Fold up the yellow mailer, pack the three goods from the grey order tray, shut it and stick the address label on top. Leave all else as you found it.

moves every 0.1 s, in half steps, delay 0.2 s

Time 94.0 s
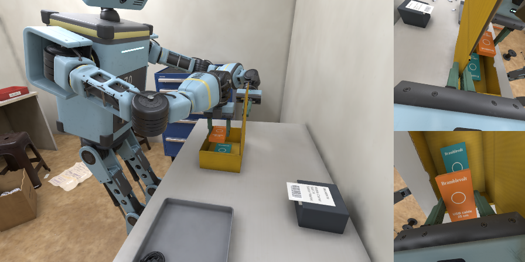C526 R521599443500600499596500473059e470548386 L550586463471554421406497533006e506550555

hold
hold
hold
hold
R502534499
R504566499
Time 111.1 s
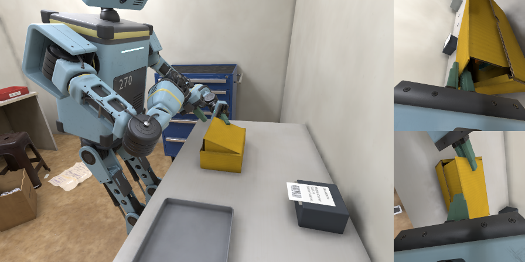C526 R509587459553585508584450477000e460562383 L531599468525523406467594514006e473576582

R536558470505502530500 L498506501501502502512
R518546485503502518500
hold
R500502500500500500500
L498498505
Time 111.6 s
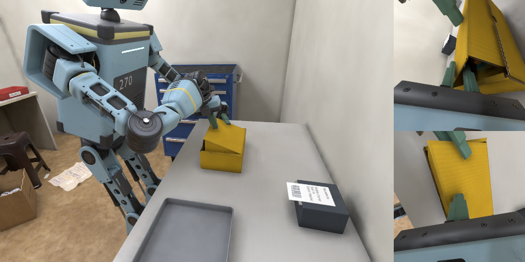C526 R518595452534594508592469475000e461561383 L531600468524523406467593514018e473576582

L491492533
L483484564e472474555
L478478583e461468566
R498508501 L478478579500500500500
R493526498 L486490548
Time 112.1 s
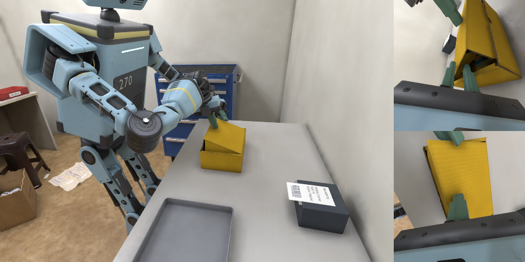C526 R517595452534594509592469475000e461561383 L528597480524523406467593515018e468572591

R487546494
R489556493
R493554498
R496538501
R498522501
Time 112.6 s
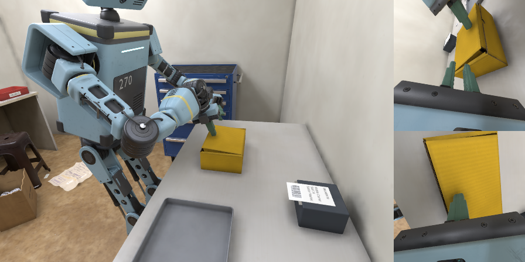C526 R515604451534594509592469475000e458565382 L527596486524524406467593515018e464570595

hold
R500504500501500502535 L502500499501500502503
R498476494 L508496499507496508500
R498448488e514474486 L515490499515492516500
R503424484 L517486500518490519500
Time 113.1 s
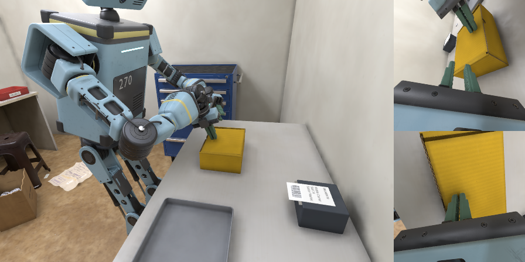C526 R515606451533594509592470475019e456566381 L527595486525526407464592516021e466568596

R508434471 L516486498518490521500
R521458447 L518488496519490523500
R531478429 L519488495522488524500e530486484
R539486415497500493500 L522490490523486528500
R550490394488504474500 L523488483526484531500
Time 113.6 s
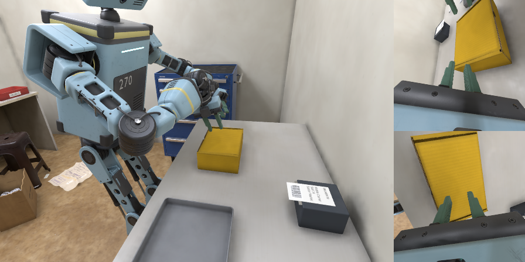C526 R519592440534594509592469475035e457558374 L532592485526547415446579528021e479555597

R559494373482508458500 L523488476530482536500
R563500365479508450500 L519492471533482537500
R562500364477508445500 L515498467533482537500
R563498365476510443500 L510502464533482537500
R563498365476510443500 L506504466533482537500
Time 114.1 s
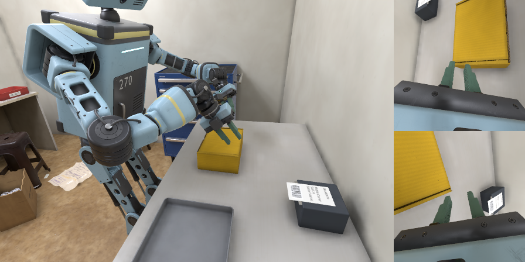C526 R534591407565576492573435478035e443556358 L537590478518575436420549535021e492554582

R563498365476510443500e449514478 L504504466533484537500
R566508375478508448500 L504504464533484537500
R575534397483506461500 L505504462533482537500
R569550427491504476500 L503504469528484530500
R539534466496502489500 L503502484516492515500
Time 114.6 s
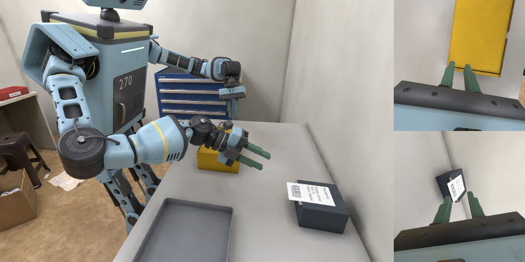C526 R552593373590536475535407490035e433561355 L539591469497593463405508530021e506550557

hold
L499500503500500500500
R500502504
hold
hold
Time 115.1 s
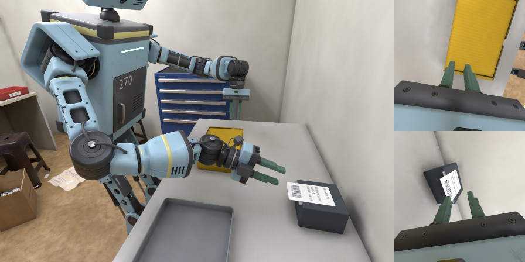C526 R556597369591531474530405492035e435564359 L539591467491595470404500527021e507548550

R507526497500498500500
R515550494500496500495
R526552490 L500500500
R534532489500500500490
R533516492
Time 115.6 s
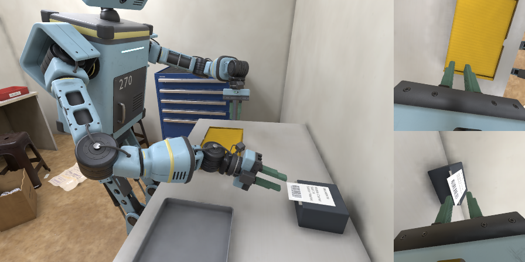C526 R559604368592531475530405492030e436567361 L539591467491595470404500527021e507548550

R526508495500500500480
hold
R504500499
hold
R499502498
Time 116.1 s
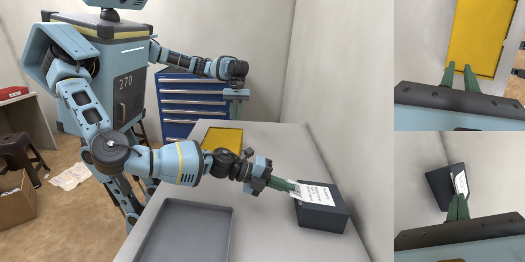C526 R565607367592531475530405493000e442568367 L539591467491595470404500527021e507548550

R494492500
R486474503
R469436509
R454402519e467454440
R437412543e463462448
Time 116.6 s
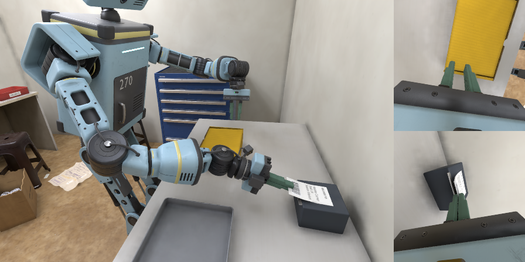C526 R562600367592531475530405492000e439565362 L539591466491595470404500527021e507548551

R428440570
R423474591
R423488602
R420500607
R420500607e491534522
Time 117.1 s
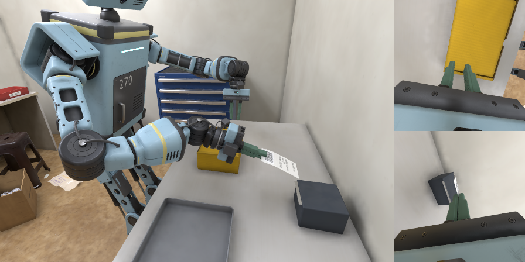C526 R546586383592531475530405492000e432561355 L539591467491595470404500527021e507548550

R422500604e498536529
R422500604e501542538
R422502606e503548548
R425502607e509550559
R438506615e517552575
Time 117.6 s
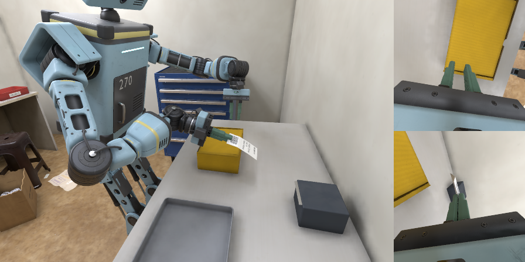C526 R523586414592531475530405492000e430573364 L539591467491595470404500527021e507548551

R460510620e528552592
R489516624e540544607
R510522618e542534606
R513512574
R504504526
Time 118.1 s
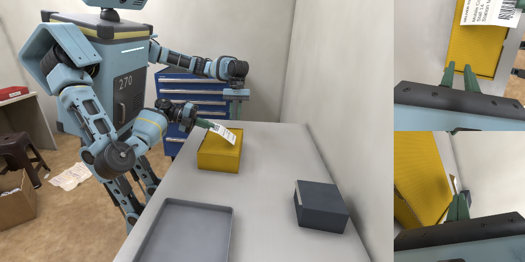C526 R515589446592531475530405493000e438585388 L539591467491595470404500527021e507548551

hold
hold
hold
hold
R500524500 L488506473503500501500
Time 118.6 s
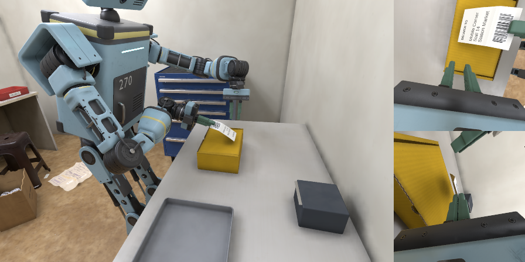C526 R515590449592531475530405493000e439586391 L539591466491595470404500527021e507548551

R500548500 L477512445505500502500
R496556500 L471514430
R492544501 L473516433506500500500
R491532504 L476528443506500500500
R494522502 L480538452504500500500e494504449
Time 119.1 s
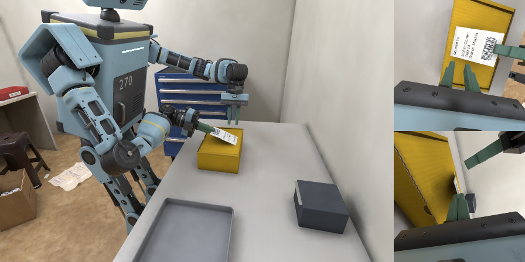C526 R514600449592531475530405493000e435588392 L534594454490596473404498527021e508549539

R496512501 L485546467504500500500e493508464
L495544481504500500500
L498540494
R502498499500500500510 L500526500
L500516500
